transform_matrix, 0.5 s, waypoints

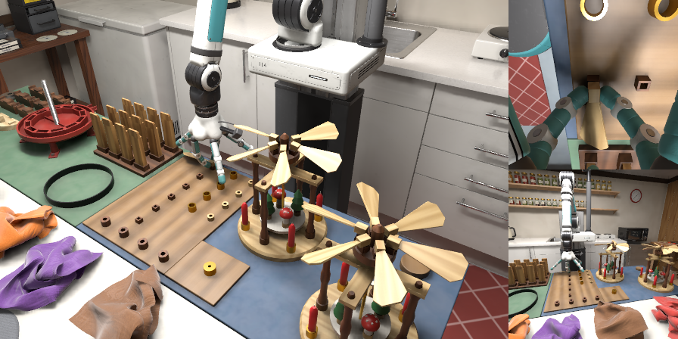R 439 -50 875, 0 0 -100, 59 -81 0, 153, tips 0 -118 127, 112 -36 129, 8 10 148, -72 99 125, -11 -4 148. Base. Camera 1142 616 1509, -66 -49 -57, -58 81 -2
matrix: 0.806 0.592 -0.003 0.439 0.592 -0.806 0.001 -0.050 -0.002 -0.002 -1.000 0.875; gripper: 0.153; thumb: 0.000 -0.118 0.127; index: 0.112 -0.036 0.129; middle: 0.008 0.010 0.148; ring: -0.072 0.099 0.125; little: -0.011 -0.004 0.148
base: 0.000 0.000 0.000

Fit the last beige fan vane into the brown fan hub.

matrix: 0.979 0.198 -0.049 0.464 0.197 -0.980 -0.026 0.042 -0.053 0.016 -0.998 1.034; gripper: 0.138; index: 0.112 -0.036 0.130; middle: -0.001 0.003 0.142; ring: -0.073 0.099 0.125; little: 0.000 0.002 0.141
